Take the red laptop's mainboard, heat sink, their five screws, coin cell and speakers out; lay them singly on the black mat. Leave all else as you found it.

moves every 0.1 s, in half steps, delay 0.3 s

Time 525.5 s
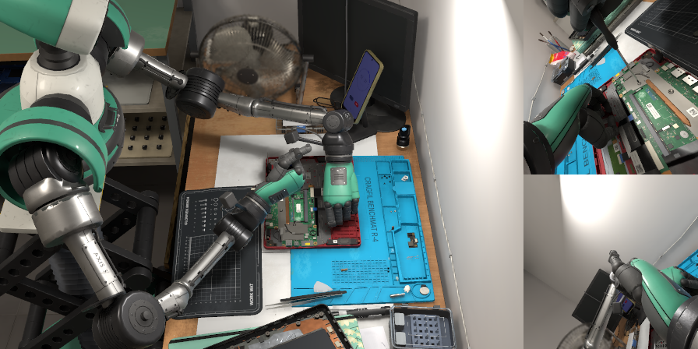C543 R497757548508465593598484486000t554600577i523546556m505545553r488542546l471540544e427761441 L519809541500600501505499600001t518465606i518441608m507457574r490460565l479461559e449761599

R491504495500456500500
R493504493500458500500
R493504493500458500500
R493504493500458500500
R493504493500456500500
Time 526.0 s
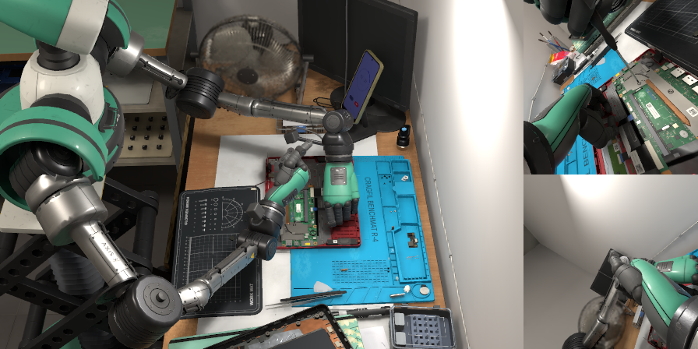C543 R493757546471465589596484525000t554600577i523546556m505545553r488542546l471540544e438748438 L519809541500600501505499600001t518465606i518441608m507457574r490460565l479461559e449761599

R493504493500456500500
R495504492500458502500
R495504490502458502500
R495504490502458500500
R497504490500456500500
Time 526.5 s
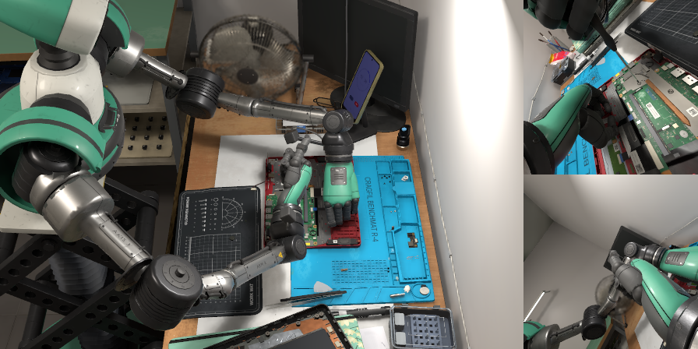C543 R490757544441466573581484557000t554600577i523546556m505545553r488542546l471540544e447742443 L519809541500600501505499600001t518465606i518441608m507457574r490460565l479461559e449761599

R499504490500456500500
R499504490500456502500
R499504490500458502500
R499504490500458502500
R499504490500458500500
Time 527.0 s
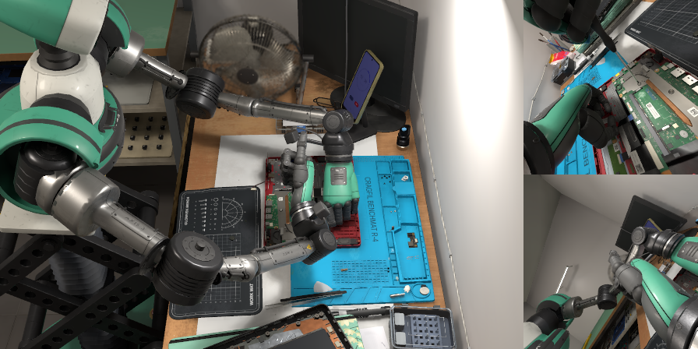C543 R488757540419466548555484582000t554600577i523546556m505545553r488542546l471540544e455740454 L519809541500600501505499600001t518465606i518441608m507457574r490460565l479461559e449761599

R499502490500462500500
R501502492500470502500
R502502496500482502500
hold
R500504500502496502500 Li499497502
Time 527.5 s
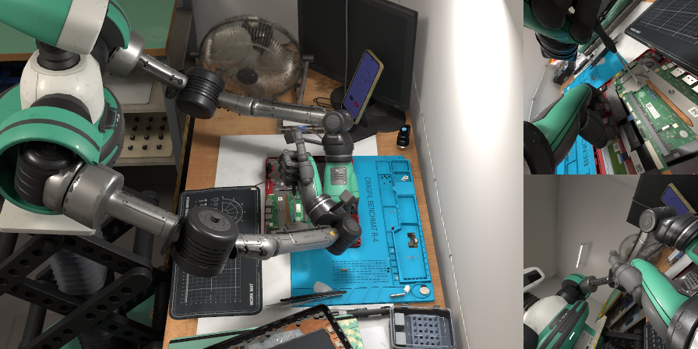C543 R487757536408467520527484595000t554600577i523546556m505545553r488542546l471540544e461741469 L519809541500600501505499600001t518465606i518441608m507457574r490460565l479461559e449761599

hold
hold
R502492500 Li499497503
R502486500500502502500
R502488502500510502500
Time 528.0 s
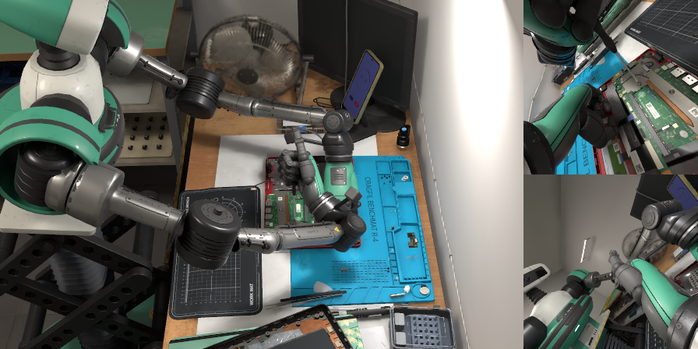C543 R487757536407466516523484596000t554600577i523547556m505545553r488542546l471540544e461742471 L519809541500600501505499600001t518465606i518441608m507457574r490460565l479461559e449761599

R501496506500520500500
R501500510500536500500
R501500514500552500500
R506500520502570502500
R508498523502582500500
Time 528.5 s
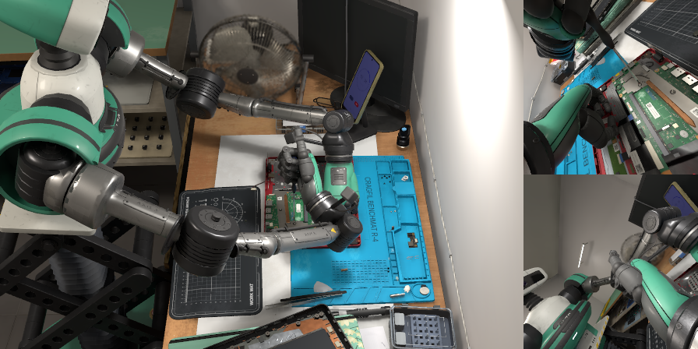C543 R487755537409466525532484593000t554600577i523546556m505545553r488542546l471540543e460740466 L519809541500600501505499600001t518465606i518441608m507457574r490460565l479461559e449761599

R512500523500588500500
R514498521500592502500e424530427
R518500518500592502500
R520500516500590502500
R521500512500588502500
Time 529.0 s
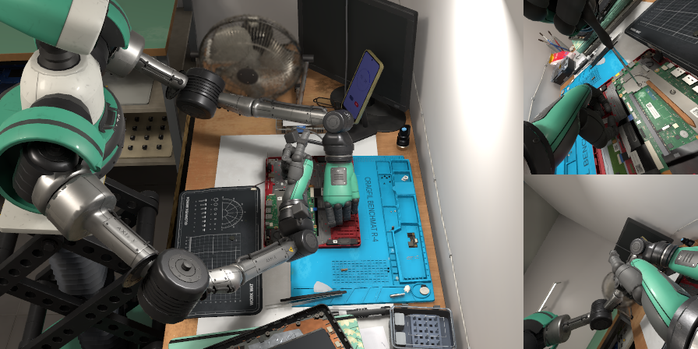C543 R491755545449465578586482548000t554600577i523546556m505545553r488542546l471540543e444744442 L519810541500600501505499600001t518465606i518441607m507457574r490460565l479461559e449761599

R521500510500586502500
R522500504500584502500e411608557 Li499497504
R526500499502586502500e420602582
R528500495502590502500e432592605
R527504491500592504500e444582626
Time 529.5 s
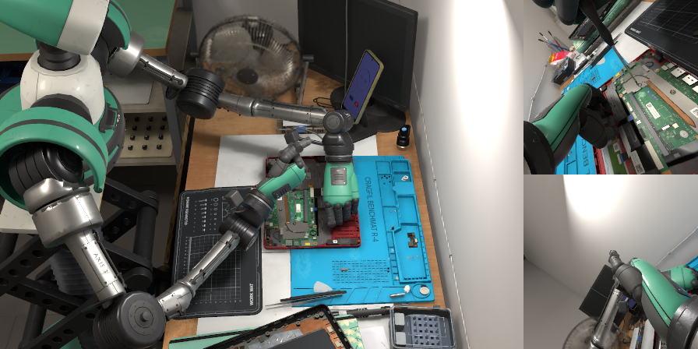C543 R497755549509464593597482484000t554600577i523546556m505545553r488542546l471540543e427761441 L519809541500600501505499600001t518465606i518441608m507457574r490460565l479461559e449762599

R525504487500594504500e459564637
R522504484502594504500e479546647
R520502482502594502500
R518502478502592502500
R514502479502582502500e532490619 Li499496503
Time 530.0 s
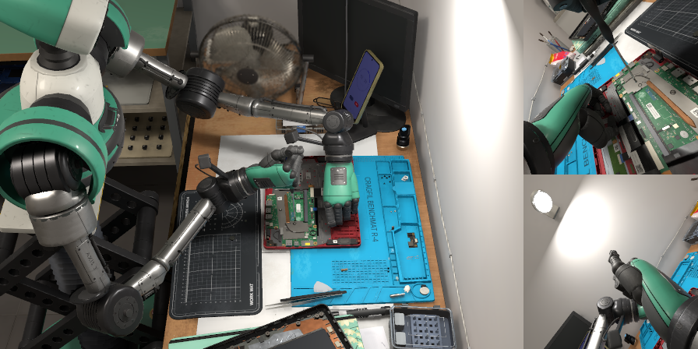C543 R506755545576464555553483417000t554600577i523546556m505545553r488542546l471540543e411784473 L519809541500600501505499600001t518465606i518442608m507457574r490460565l479461559e449761599

R510500481502570502500e553478585
R505500485502554502500e558476553
R503500490502538502500e550478533
R502502496e533486509
R502502502500500500500e517494490
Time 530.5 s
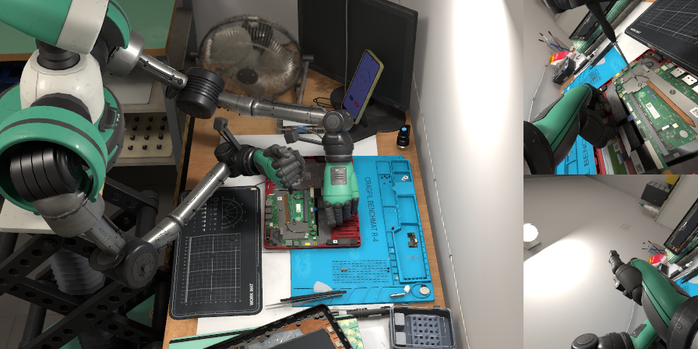C543 R509755538593464498492484402000t554600577i523546556m505545553r488542546l471540543e419783498 L519809541500600501505499600001t518465606i518441608m507457574r490460565l479461559e449761599

R500504504500488500500e504502480
R500504504500486500500 Li499497502
R500504504500488502500
hold
hold
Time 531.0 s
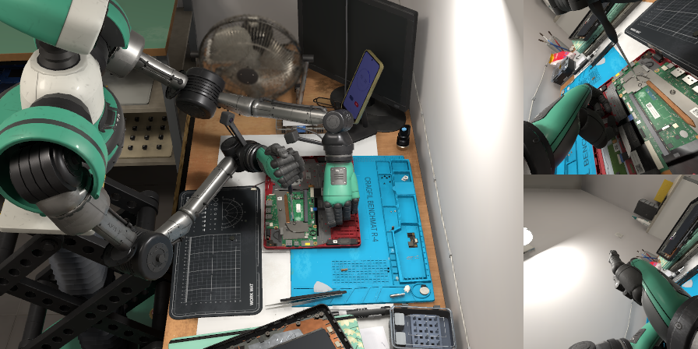C543 R509756538593464496490485402000t554600577i523546556m505545553r488542546l471540543e423781496 L519809541500600501505499600001t518465606i518441608m507457574r490460565l479461559e449761599

hold
R503504506500498500500 Li499497503
R505508510500494500500
R505508510500492500500
R502506504500494500500
R500504502500494500500
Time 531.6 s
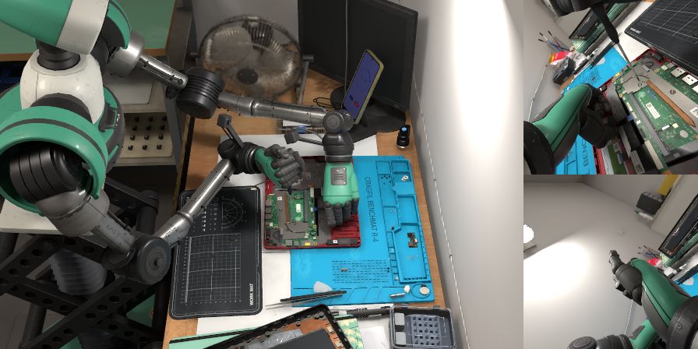C543 R510757539594465499494484401000t554600577i523546556m505545553r488542546l471540543e422782496 L519810541500600501505499600001t518465606i518441607m507457574r490460565l479461559e449761599

R500506502500494500500
R500506502500494500500
R500506500500496500500
hold
hold
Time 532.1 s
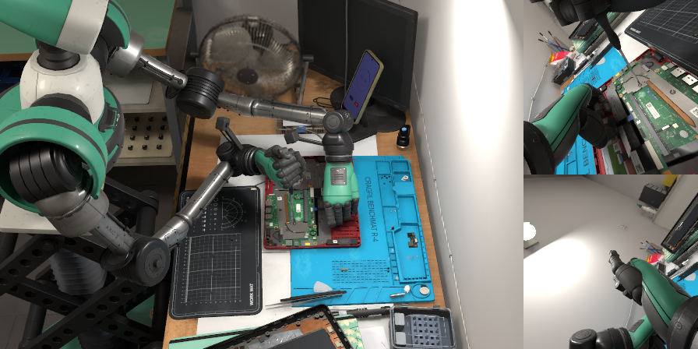C543 R510757540593465505499484401000t554600577i523546556m505545553r488542546l471540544e422782494 L519809541500600501505499600001t518465606i518441608m507457574r490460565l479461559e449761599

Li499497504
hold
hold
R502494500
R502490500
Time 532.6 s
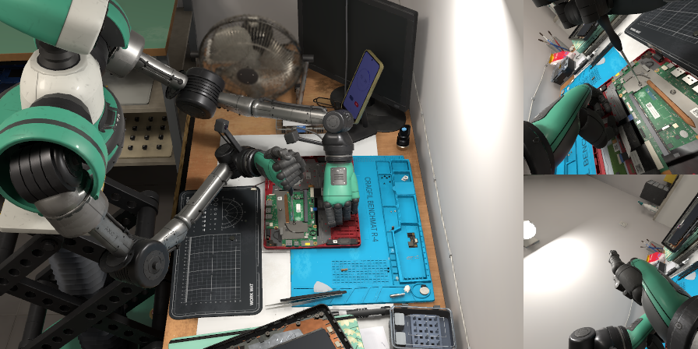C543 R510758540593465506501484401000t554600577i523546556m505545553r488542546l471540544e421782493 L519809541500600501505499600001t518465606i518441608m507457574r490460565l479461559e449761599

R504490500500506500500e515494507 Li499496503
R504494500500514500500e522490516
R502496500500518500500
R502500498500516500500e518490514
R502502498500506500500
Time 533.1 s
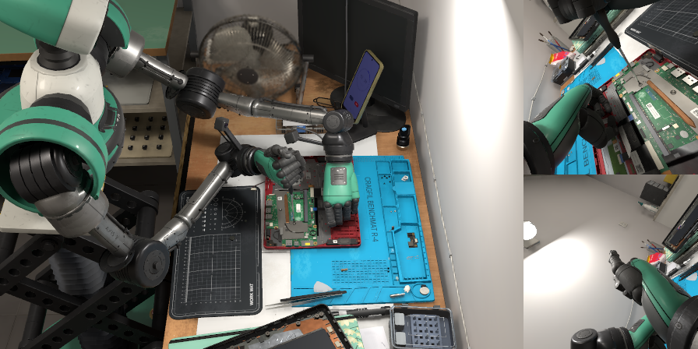C543 R510757540594465505499484401000t554600577i523546556m505545553r488542546l471540543e422782494 L519809541500600501505499600001t518465606i518441608m507457574r490460565l479461559e449761599

R502502500500496500500
R500502502500492500500
R500502502500492500500
R502504502500492500500
R502504502500492500500
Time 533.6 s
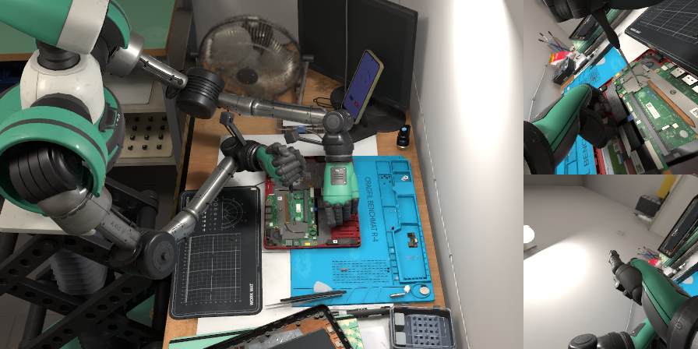C543 R510756540593465498492484402000t554600577i523546556m505545553r488542546l471540543e425780495 L519809541500600501505499600001t518465606i518441608m507457574r490460565l479461559e449761599

R500504502500494500500
R500504502500494500500
R502504502500494500500
R502504502
R500504500500498500500
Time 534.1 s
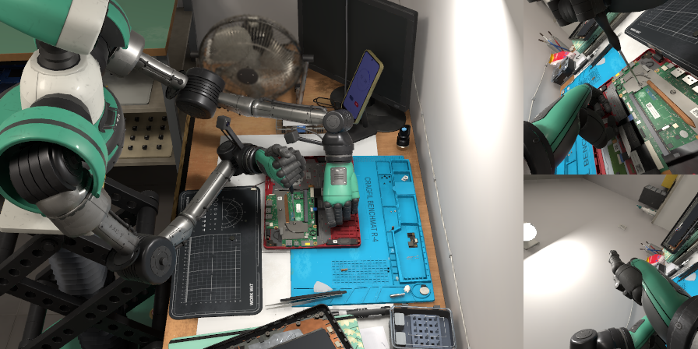C543 R510757541593464504498484401000t554600577i523546556m505545553r488542546l471540543e425781493 L519809541500600501505499600001t518465606i518441608m507457574r490460565l479461559e449761599

R500504500
hold
hold
hold
Li499496502
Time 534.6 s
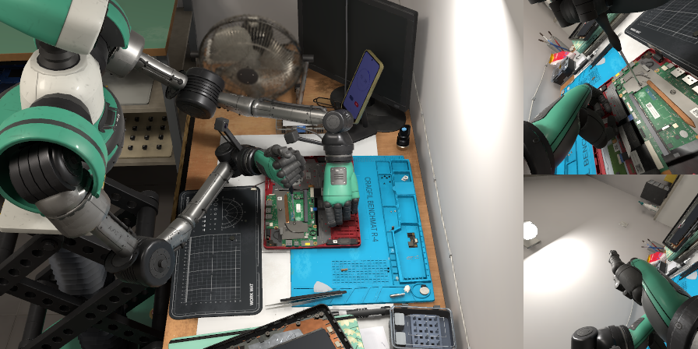C543 R510757541593464506501484401000t554600577i523546556m505545553r488542546l471540544e424781492 L519809541500600501505499600001t518465606i518441608m507457574r490460565l479461559e449761599

hold
R502500500
R502496498 Li499497503
R501494494500508500500
R501494492500514500500
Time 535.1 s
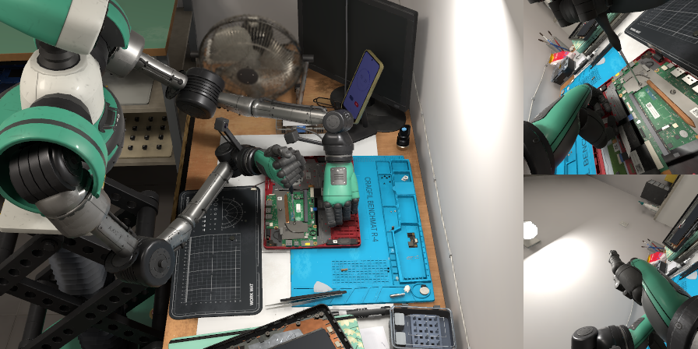C543 R510757541593464506501484401000t554600577i523546556m505545553r488542546l471540544e424781492 L519810541500600501505499600001t518465606i518441607m507456574r490460565l479461559e449761599

R501496494500518500500e514492519
R502498496502514500500 L500510502
R502500498
R500504500500496500500 Li499497504
R500504502500492500500e503500486
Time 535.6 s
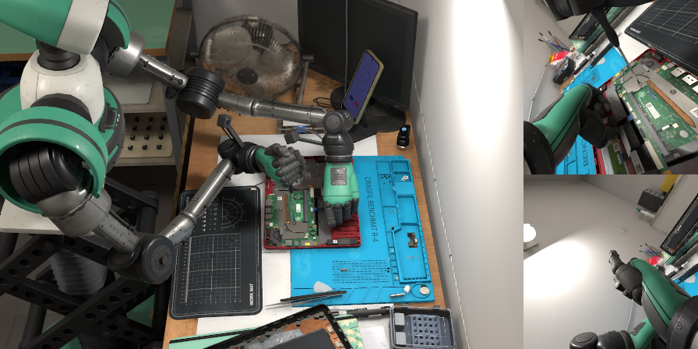C543 R510756540593464498492484402000t554600577i523546556m505545553r488542546l471540543e426780495 L519810541500600501505499600001t518465606i518441607m507456574r490460565l479461559e449761599

R500504502500492500500 L498512502
R502502504500492500500
R500504504500492500500 L498512502
R500504502500494500500
R502506500500494502500
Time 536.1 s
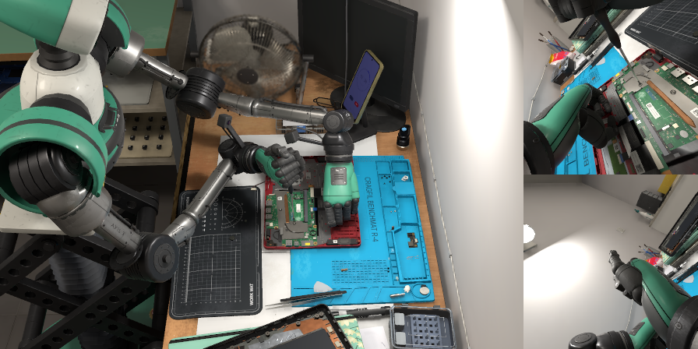C543 R510757540593464500494485401000t554600577i523546556m505545553r488542546l471540543e426780493 L519809541500600501505499600001t518465606i518441608m507457574r490460565l479461559e449761599

R502504502
R500504502500496500500
L500512502
R502504500500498500500
Li499496503
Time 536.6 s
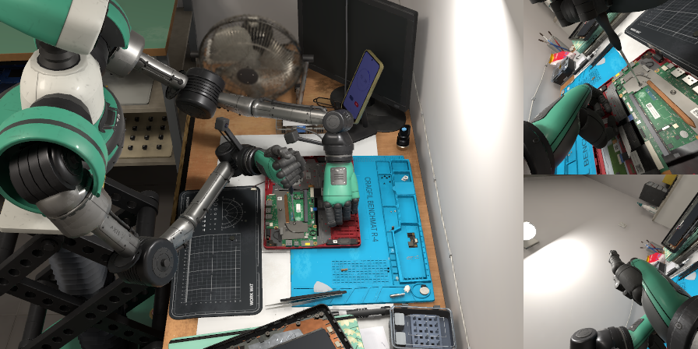C543 R510757541593465505500485401000t554600577i523546556m505545553r488542546l471540544e426780492 L519809541500600501505499600001t518465606i518441608m507457574r490460565l479461559e449761599

hold
hold
R502500500
R502494498500502500500
R502494496500508500500
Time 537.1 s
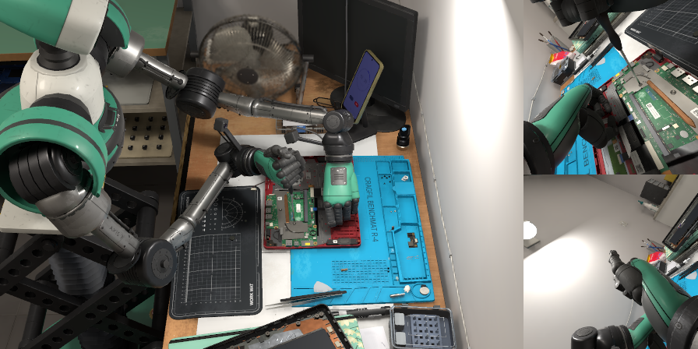C543 R510757541593465507501485401000t554600577i523546556m505545553r488542546l471540544e426781491 L519809541500600501505499600001t518465606i518441608m507457574r490460565l479461559e449761599

R501494494500514500500
R501498494500518500500
R501500494500516500500
R502502498500506500500
R502502500500496500500
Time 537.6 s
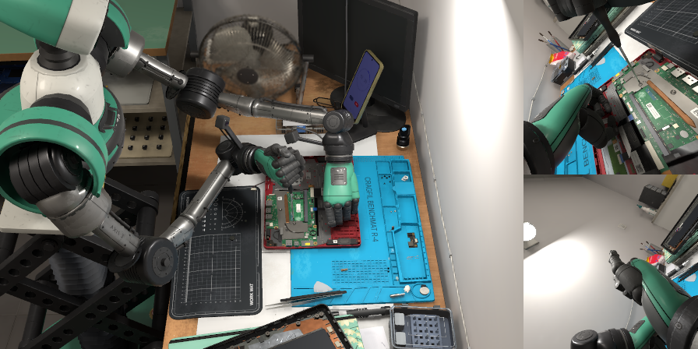C543 R510756540594465502496485401000t554600577i523546556m505545553r488542546l471540543e426780493 L519809541500600501505499600001t518465606i518441608m507457574r490460565l479461559e449761599

R502502502500492500500 Li499496502
R502504502500492500500
R500504504500492500500
R500504502500492500500 Li499496503
R500504502500494500500
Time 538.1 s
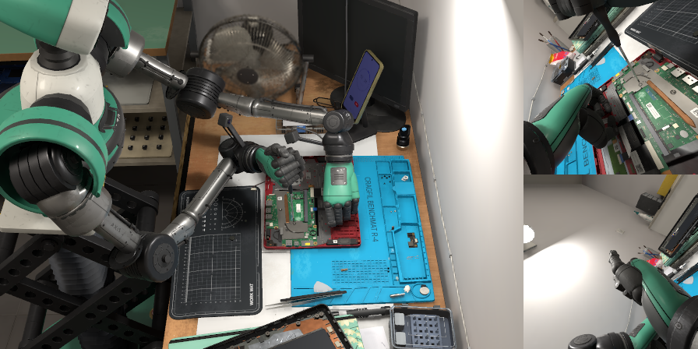C543 R510756539593465499493484401000t554600577i523546556m505545553r488542546l471540543e426780494 L519809541500600501505499600001t518465606i518441607m507457574r490460565l479461559e449761599

R502504502500494500500
R500504502500494500500
Li499496504
R500502502500498500500
hold
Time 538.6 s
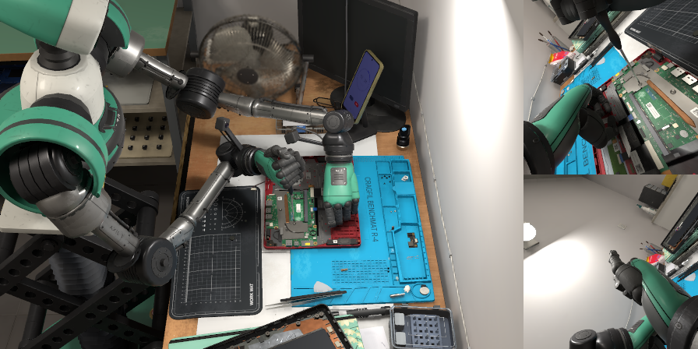C543 R510757540593464505499484401000t554600577i523546556m505545553r488542546l471540543e425781492 L519810541500600501505499600001t518465606i518441607m507456574r490460565l479461559e449761599

hold
hold
hold
Li499497504
R502502500
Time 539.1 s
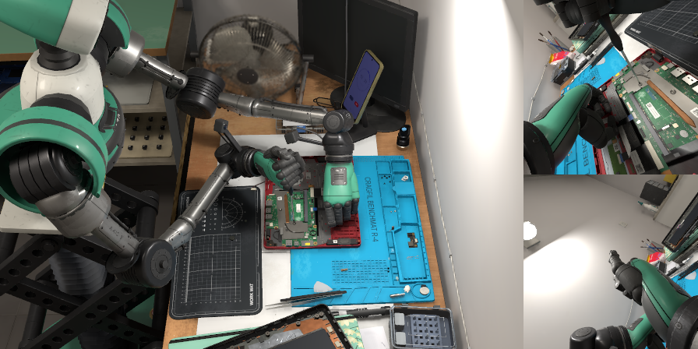C543 R509758541593464506500484401000t554600577i523546556m505545553r488542546l471540543e425781491 L519809541500600501505499600001t518465606i518441608m507457574r490460565l479461559e449761599

R502504500
hold
R502504500
Li499496503
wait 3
R502496500
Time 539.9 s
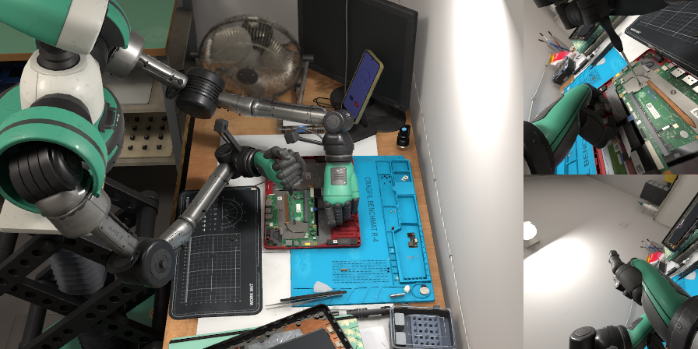C543 R509758541593465506500484401000t554600577i523546556m505545553r488542546l471540544e425781491 L519809541500600501505499600001t518465606i518441608m507457574r490460565l479461559e449761599

R502490498
R501490494500506500500
R501494492500514500500
R501498494500518500500
R502500496500516500500
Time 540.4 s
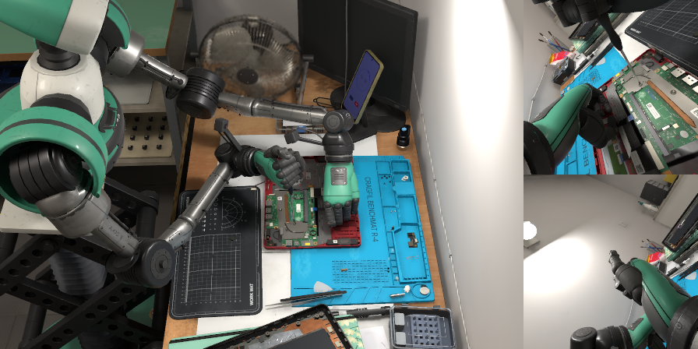C543 R510757540593465506500484401000t554600577i523546556m505545553r488542546l471540543e425781492 L519809541500600501505499600001t518465606i518441608m507457574r490460565l479461559e449761599

R502502498500506500500
R502502500500496500500
R502504502500492500500 Li499495502
R502504502500492500500
R500504502500492500500
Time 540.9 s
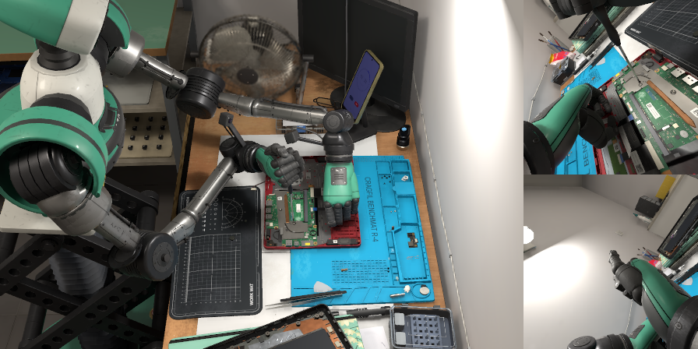C543 R509756539593464496490484402000t554600577i523546556m505545553r488542546l471540543e426780495 L519809541500600501505499600001t518465606i518441608m507457574r490460565l479461559e449761599

R500504502500492500500
R500504502500494500500
R502504500500494502500 Li499496504
R502506502500494502500
R500506502500496500500
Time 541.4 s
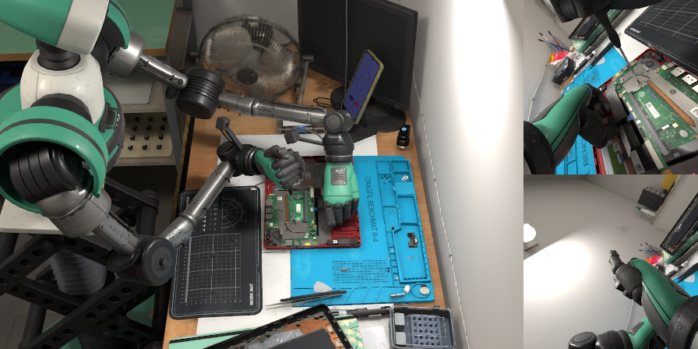C543 R509757540593464503497484401000t554600577i523546556m505545553r488542546l471540543e425781493 L519810541500600501505499600001t518465606i518441607m507456574r490460565l479461559e449761599

Li499497504
hold
hold
hold
R502500500
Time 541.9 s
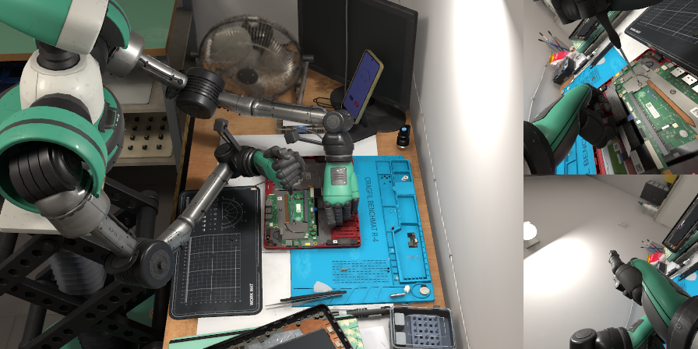C543 R509757540593465506500484401000t554600577i523546556m505545553r488542546l471540544e424781491 L519809541500600501505499600001t518465606i518441608m507457574r490460565l479461559e449761599

R502494498
R504492498500506500500
R504494498500514500500
R502498498502518500500
R502500498502516500500
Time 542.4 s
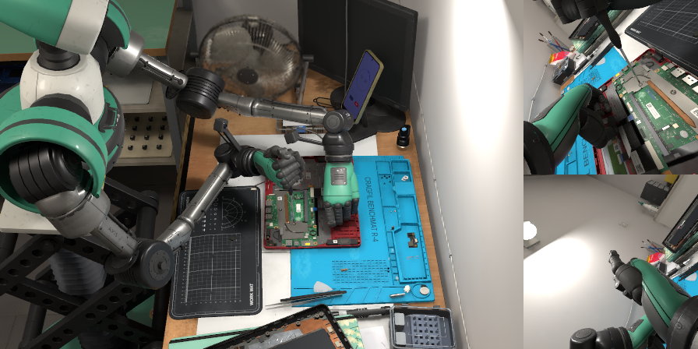C543 R509757540593465506500484401000t554600577i523546556m505545553r488542546l471540543e424781492 L519809541500600501505499600001t518465606i518441608m507457574r490460565l479461559e449761599

R502500500500506500500e509496505
R502502500500496500500
R502504502500492500500
R500504502500492500500 Li498496503
R500504502500492500500
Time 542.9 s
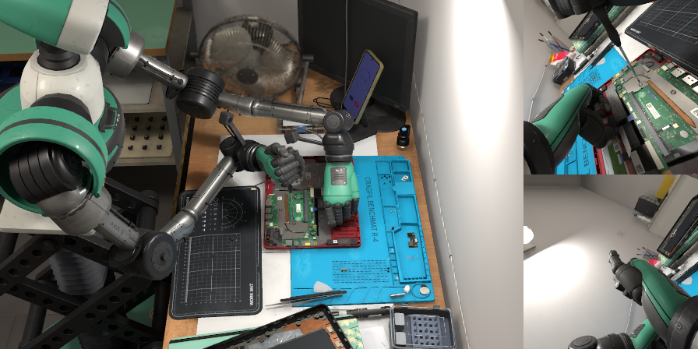C543 R510756539593465496490485402000t554600577i523546556m505545553r488542546l471540543e426780495 L519809541500600501505499600001t518465606i518441608m507457574r490460565l479461559e449761599

R500504502500492500500
R502504502500494500500
R502504502500494500500
R502504502500494500500
R500504502
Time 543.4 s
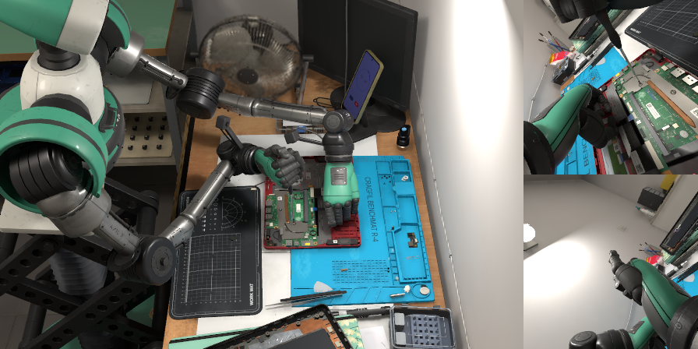C543 R509757540593464502497485401000t554600577i523546556m505545553r488542546l471540543e425781493 L519809541500600501505499600001t518465606i518441608m507457574r490460565l479461559e449761599

hold
R502500500498498500500 Li499495502
R502500500
hold
hold
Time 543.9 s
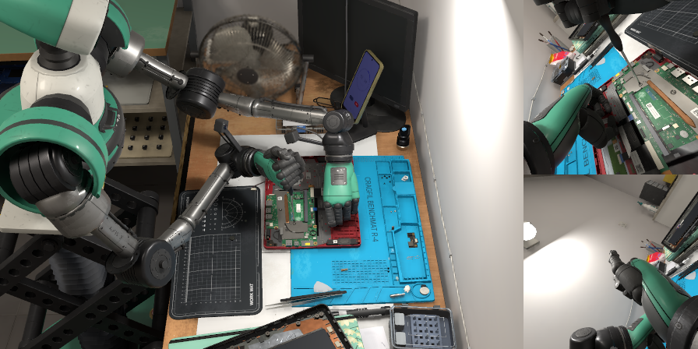C543 R509758540593464506500485401000t554600577i523546556m505545553r488542546l471540543e425781491 L519809541500600501505499600001t518465606i518441608m507457574r490460565l479461559e449761599

hold
R502502500 Li499496504
hold
R502504500 Li498497504
hold
hold
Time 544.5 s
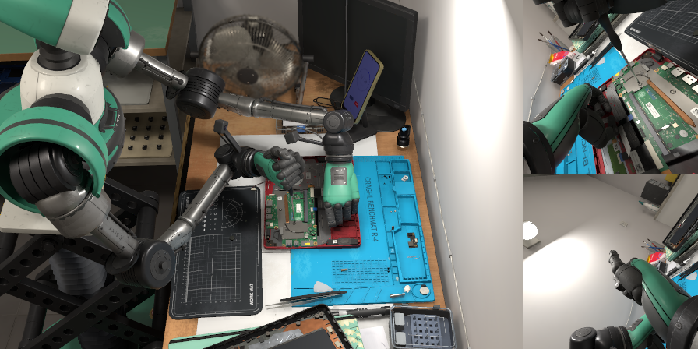C543 R509758540593464507501484401000t554600577i523546556m505545553r488542546l471540543e425781491 L519810541500600501505499600001t518465606i518441607m507456574r490460565l479461559e449761599

hold
hold
R500504500
R502504500
hold
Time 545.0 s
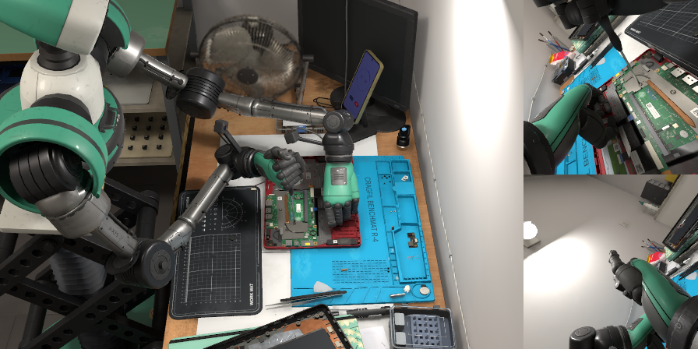C543 R510758540593464507501484401000t554600577i523546556m505545553r488542546l471540544e425781491 L519809541500600501505499600001t518465606i518441608m507457574r490460565l479461559e449761599

R504504500502498500500
R500504502502490500500
R498504504500480500500
R497504506500468500500
R495504509500462500500
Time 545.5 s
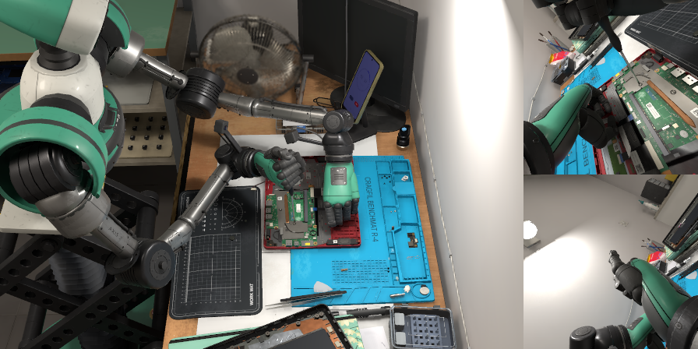C543 R510758541593465509504484401000t554600577i523546556m505545553r488542546l471541544e424781490 L519809541500600501505499600001t518465606i518441608m507457574r490460565l479461559e449761599

R495504509500460498500
R493504509500460498500
R493504509500460500500
R493504507500458500500
R491504507500458498500
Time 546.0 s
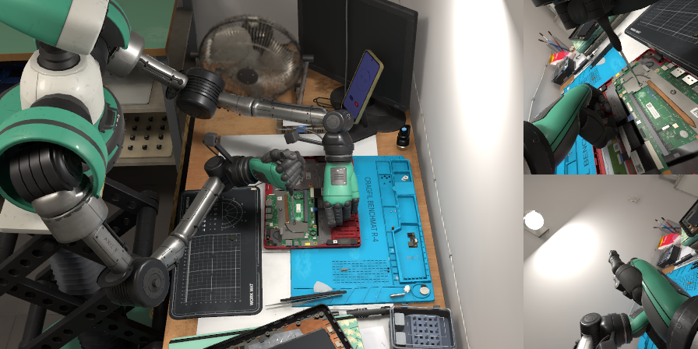C543 R508758544586465537533484407000t554600577i523546556m505545553r488542546l471541544e422782477 L519809541500600501505499600001t518465606i518441608m507457574r490460565l479461559e449761599

R490504505500460498500
R490504505500460500500
R490504505500458500500
R490504505500458500500
R490504503500462500500
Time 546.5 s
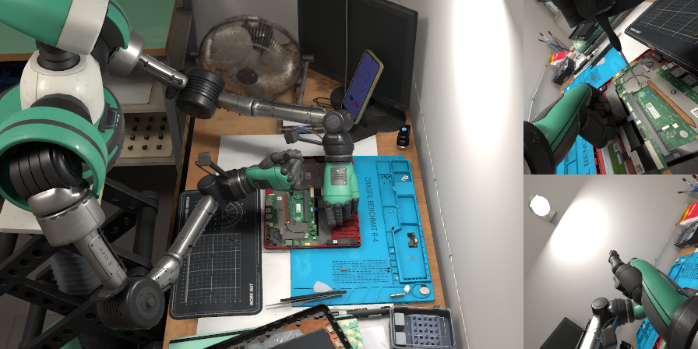C543 R505758547568465564563483424000t554600577i523546556m505545553r488542546l471541544e422778462 L519809541500600501505499600001t518465606i518441608m507457574r490460565l479461559e449761599

R492506503500470500500
R496506500500480500500
hold
hold
hold
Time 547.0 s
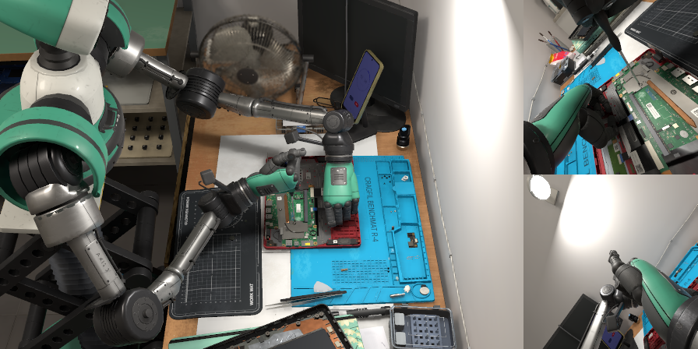C543 R502758548549465580581483443000t554600577i523546556m505545553r488542546l471541544e423772452 L519809541500600501505499600001t518465606i518441608m507457574r490460565l479461559e449761599

hold
hold
R502496500
R502490500 Li499496503
R504490498502508500500
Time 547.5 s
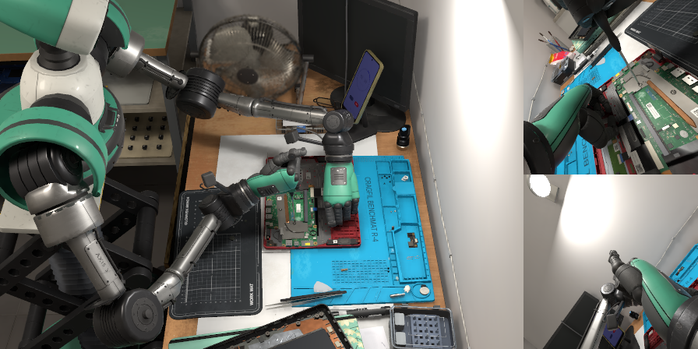C543 R502758548547465581582483445000t554600577i523546556m505545553r488542546l471541544e424771451 L519809541500600501505499600001t518465606i518441608m507457574r490460565l479461559e449761599

R506496497502520500500
R512498497502536502500
R516498494502550502500
R519496490502568500500e491542595
R521498486502580500500e498538619
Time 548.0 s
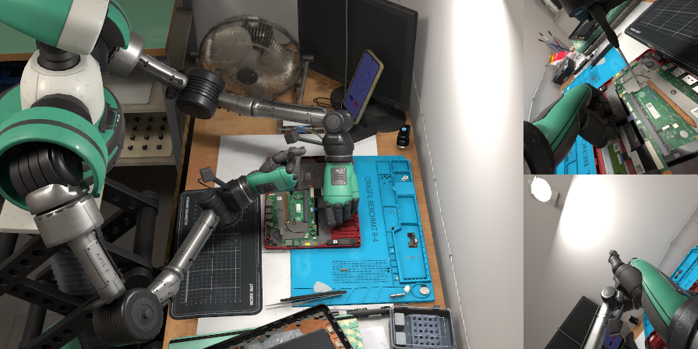C543 R503757548557464574574483435000t554600577i523546556m505545553r488542546l471540543e422775455 L519809541500600501505499600001t518465606i518441608m507457574r490460565l479461559e449761599

R519496484502586502500e503528632
R516498482502586504500e507512634
R510498483502576502500e514498619
R509500485500564502500e527484590
R505500487500546502500e536480555
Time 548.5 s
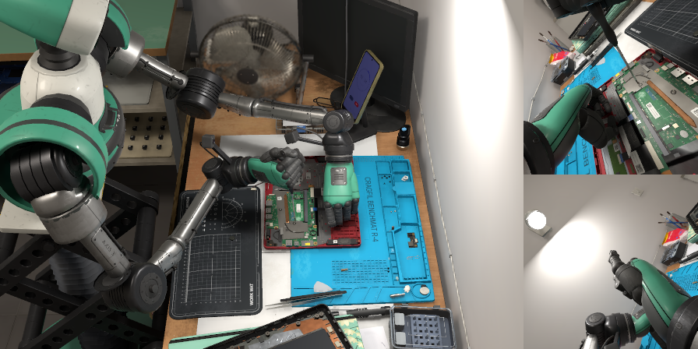C543 R509756542590464523519484403000t554600577i523546556m505545553r488542546l471540543e422782484 L519809541500600501505499600001t518465606i518441608m507457574r490460565l479461559e449762599

R503498492502530500500e535480529
R502502496502510500500e519490506
R502504502500496500500
R500504504500486502500
R500504504500486502500
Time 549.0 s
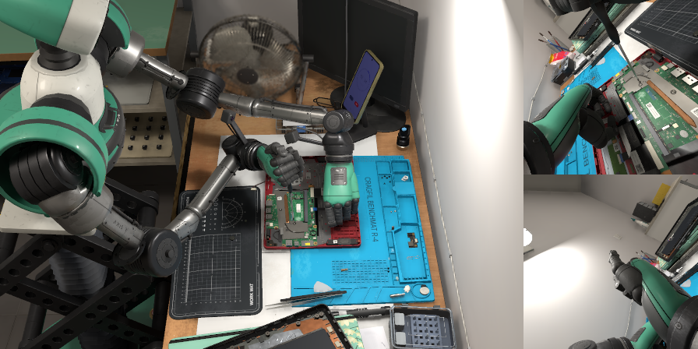C543 R509756538593464490484485402000t554600577i523546556m505545553r488542546l471540543e428779496 L519809541500600501505499600001t518465606i518441608m507457574r490460565l479461559e449761599

R500502502500490500500
R502502502
hold
hold
R502502500500498500500
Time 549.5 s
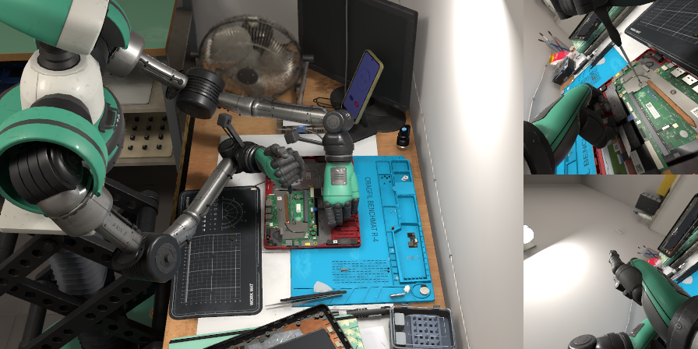C543 R509756539593464498492485401000t554600577i523546556m505545553r488542546l471540543e427780493 L519809541500600501505499600001t518465606i518441608m507457574r490460565l479461559e449761599

R504502502500494500500
R504504502500492500500
R502504502500492500500
R500506502498494500500
R500504502500494500500
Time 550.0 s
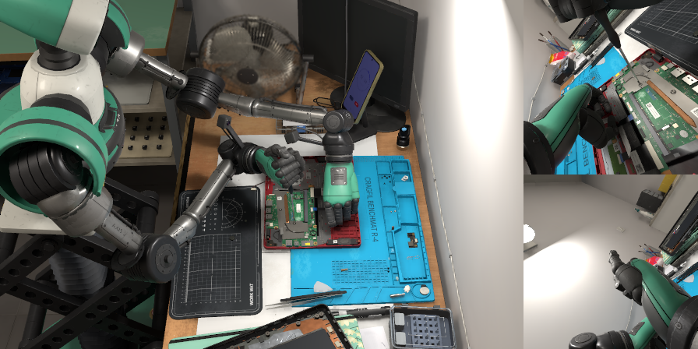C543 R510757540593464501495485401000t554600577i523546556m505545553r488542546l471540543e427780492 L519809541500600501505499600001t518465606i518441608m507457574r490460565l479461559e449761599

R502504502
R502504502500496500500
hold
hold
hold
